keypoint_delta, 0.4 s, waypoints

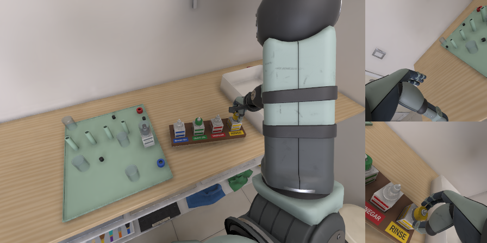R 220 495 470, 0 100 -2, -3 2 100, 35, tips 13 15 104, 20 63 105, 5 63 105, -8 34 55. L -493 395 83, 0 100 0, 54 0 -84, 81, tips 13 10 103, 18 -89 104, 3 -89 105, -11 -90 102. Base. Head -33 48. Camera 598, 0 75 66, 100 0 0

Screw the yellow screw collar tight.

R500500501546500517456500481t500499500i500500500m500500500r500500500 L500500500500500501500500500 B500499500
